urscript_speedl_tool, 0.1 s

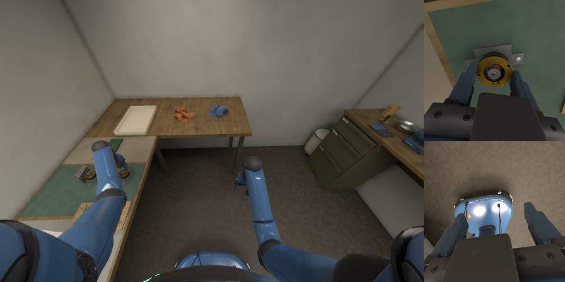R 179 741 349, 0 100 0, 100 0 -1, 94. L -543 748 453, 0 100 0, -29 0 -96, 57. Base. Camera 803, 0 72 69, 100 0 0

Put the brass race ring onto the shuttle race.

speedl(in_tool([0.000, 0.000, 0.000, 0.00, 0.00, 0.00]), a=5) # right
rq_move(0) # right
speedl(in_tool([0.000, 0.000, 0.000, 0.00, 0.00, 0.00]), a=5) # left
rq_move(127) # left
set_base([0.000, 0.000, 0.00])
